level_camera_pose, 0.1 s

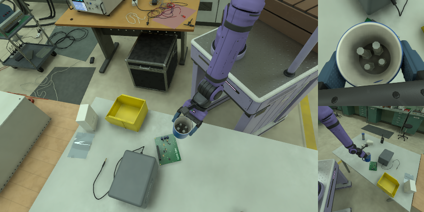R 33 672 340, -56 72 -42, -74 -21 64, 79. Camera 888, -9 83 55, 99 11 0
R508668335444572458426479564079

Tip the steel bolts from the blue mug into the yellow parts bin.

R497668343440572464430476567069
